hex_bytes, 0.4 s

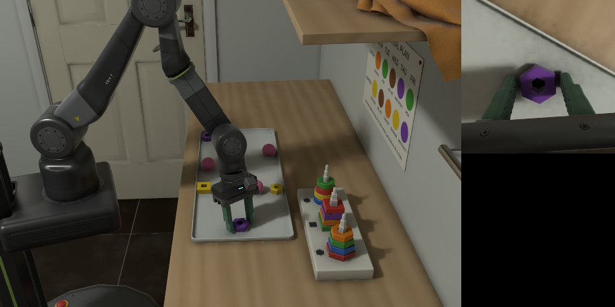R 1 798 1028, 10 99 -14, -83 0 -56, 52. Base. Camera 1619, -1 50 87, 100 3 0

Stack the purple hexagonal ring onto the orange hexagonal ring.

7F77FB804800800800C3A800800800
